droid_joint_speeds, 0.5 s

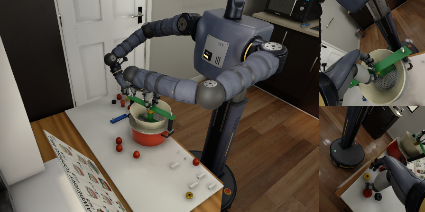R joints 8 70 -29 95 104 -79 -104, 344 -377 47, 0 0 -100, -34 94 0, 44, tips 15 17 125, 24 76 125, 6 76 125, -10 40 66, -22 39 60. L joints 82 5 -94 77 121 -86 -94, 401 -68 185, -2 1 -100, 95 30 -1, 24, tips 15 -26 125, 24 -65 126, 6 -65 126, -11 -43 56, -22 -42 51. Torso joints 781. Camera 925 634 827, -51 -63 -59, -80 59 6

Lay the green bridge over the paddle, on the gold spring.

[0.00, -0.07, -0.03, -0.08, -0.05, 0.02, -0.05, 0.69, 0.000, 0.013, 0.000, 0.000, -0.015, 0.000, 0.000, -0.014, 0.000, 0.000, 0.000, 0.000, 0.000, 0.000, 0.000, 0.03, 0.01, 0.03, 0.03, 0.02, -0.03, 0.04, 0.49, 0.000, 0.032, 0.001, -0.001, -0.032, 0.001, 0.000, -0.032, 0.001, 0.000, 0.002, 0.008, -0.001, 0.001, 0.005, 0.000]
